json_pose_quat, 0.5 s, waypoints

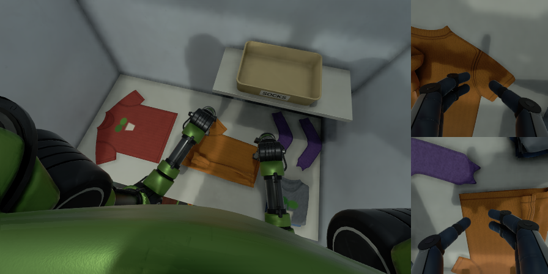R 409 -182 76, 6 0 -100, -98 18 -6, 29, tips 0 -24 145, 12 23 147, -12 23 147. L 489 77 77, 7 0 -100, 99 -11 7, 31, tips 0 24 145, 12 -24 147, -12 -24 147. Base. Camera 90 11 891, 39 7 -92, 19 -98 0
{"right": {"position": [0.409, -0.182, 0.076], "rotation": [0.025, -0.641, 0.767, -0.020], "gripper": 0.029, "thumb": [0.000, -0.024, 0.145], "index": [0.012, 0.023, 0.147], "middle": [-0.012, 0.023, 0.147]}, "left": {"position": [0.489, 0.077, 0.077], "rotation": [0.024, 0.743, 0.669, 0.026], "gripper": 0.031, "thumb": [0.000, 0.024, 0.145], "index": [0.012, -0.024, 0.147], "middle": [-0.012, -0.024, 0.147]}, "base": [0.000, 0.000, 0.000]}

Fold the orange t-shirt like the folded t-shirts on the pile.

{"right": {"position": [0.431, -0.197, 0.044], "rotation": [0.006, -0.641, 0.768, -0.002], "gripper": 0.031, "thumb": [0.000, -0.025, 0.145], "middle": [-0.012, 0.024, 0.147]}, "left": {"position": [0.548, 0.052, 0.048], "rotation": [0.005, 0.737, 0.676, 0.008], "gripper": 0.033, "thumb": [0.000, 0.025, 0.146], "index": [0.012, -0.025, 0.147], "middle": [-0.012, -0.025, 0.147]}}
